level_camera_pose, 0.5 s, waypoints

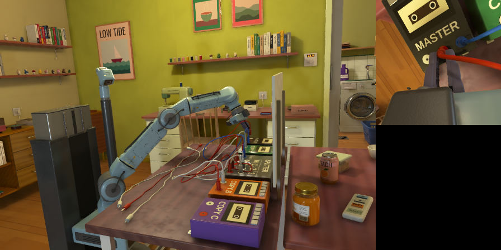R 278 293 1320, 42 84 -34, -62 -1 -78, 11. Base. Camera 392, -1 19 98, 100 7 0
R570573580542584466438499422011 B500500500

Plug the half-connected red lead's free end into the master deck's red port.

R569576580542584466437499422000
